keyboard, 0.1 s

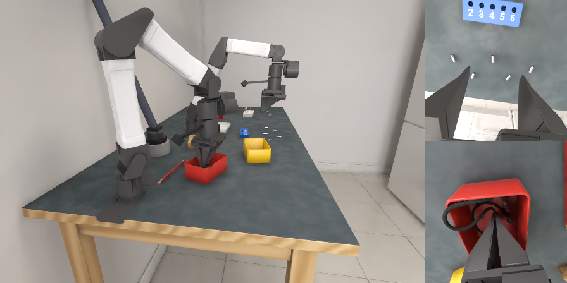R -35 296 628, 3 100 1, -88 2 48, 1. L 222 203 1044, -4 100 -1, 20 2 98, 75. Camera 1171, -1 32 95, 100 2 0

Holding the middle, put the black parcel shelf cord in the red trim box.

R> d1 w1 x1
